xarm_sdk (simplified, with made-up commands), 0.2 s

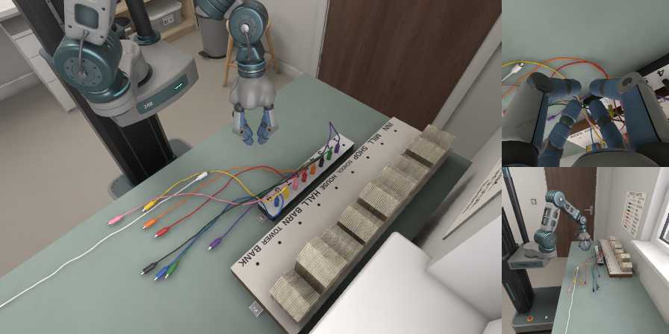R 489 90 865, 17 -17 -97, 99 4 16, 22, tips 0 -21 157, 21 0 157, 0 20 157, -21 0 158. Camera 841 -270 1404, -43 41 -80, 74 68 -5
arm.set_servo_cartesian([489.3, 89.7, 864.8, 170.5, 10.1, 90.4])
arm.set_gripper_position(118)
arm.move_thumb(0.0, -20.8, 157.2)
arm.move_index(20.9, 0.0, 157.2)
arm.move_middle(0.0, 20.5, 157.4)
arm.move_ring(-20.6, 0.0, 157.6)

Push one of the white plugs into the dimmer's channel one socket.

arm.set_servo_cartesian([472.9, 55.1, 864.5, 174.3, 6.4, 83.0])
arm.set_gripper_position(119)
arm.move_thumb(0.0, -21.0, 157.9)
arm.move_index(21.2, 0.0, 158.0)
arm.move_middle(0.0, 20.9, 157.6)
arm.move_ring(-20.7, 0.0, 157.9)
